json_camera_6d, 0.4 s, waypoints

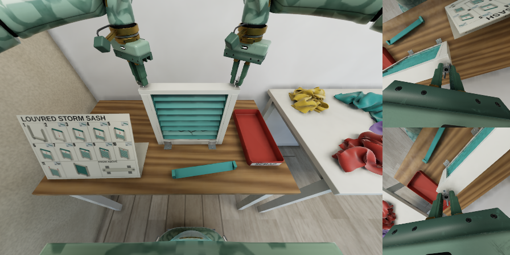R 156 -162 437, 0 64 77, -84 -42 35, 17. L -170 -161 437, 0 64 77, -84 -42 35, 17. Base. Head 0 50. Camera 1321, 0 -64 -77
{"right": {"position": [0.156, -0.162, 0.437], "rotation": [-0.547, 0.642, -0.536, -0.837, -0.418, 0.354], "gripper": 0.017}, "left": {"position": [-0.170, -0.161, 0.437], "rotation": [-0.549, 0.643, -0.534, -0.836, -0.419, 0.354], "gripper": 0.017}, "base": [0.000, 0.000, 0.000], "head": [-0.002, 0.873]}

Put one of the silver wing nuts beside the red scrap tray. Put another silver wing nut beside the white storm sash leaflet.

{"right": {"position": [0.182, -0.169, 0.401], "rotation": [-0.549, 0.640, -0.537, -0.836, -0.419, 0.355], "gripper": 0.000}, "left": {"position": [-0.169, -0.153, 0.384], "rotation": [-0.544, 0.646, -0.535, -0.839, -0.417, 0.350], "gripper": 0.000}, "base": [0.000, 0.001, 0.000], "head": [0.001, 0.872]}
